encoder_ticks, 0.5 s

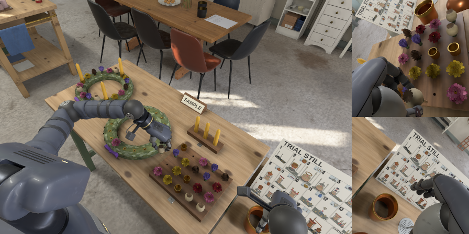R joints 91 82 -66 119 80 -83 37, 470 -364 215, 0 0 -100, 100 0 0, 96, tips 15 -12 123, 21 106 124, 4 106 125, -13 107 122, -28 104 102. L joints 70 44 -61 116 78 -72 7, 478 78 109, 1 0 -100, -49 87 0, 16, tips 15 -25 124, 16 -67 125, 7 -44 66, -10 -40 58, -21 -40 53. Torso joints 650. Base. Camera 104 -287 869, 53 42 -73, 65 -76 4
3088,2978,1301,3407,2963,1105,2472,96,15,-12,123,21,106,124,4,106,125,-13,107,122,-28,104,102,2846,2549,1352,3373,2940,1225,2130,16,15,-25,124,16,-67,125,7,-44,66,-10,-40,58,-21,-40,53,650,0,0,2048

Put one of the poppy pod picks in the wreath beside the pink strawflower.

3088,2979,1301,3408,2963,1104,2472,96,15,-12,123,21,106,124,4,106,125,-13,107,122,-28,104,102,2778,2814,1452,3449,3093,1256,1995,1,15,-33,122,16,-60,124,7,-45,62,-11,-42,57,-21,-41,51,650,0,0,2048
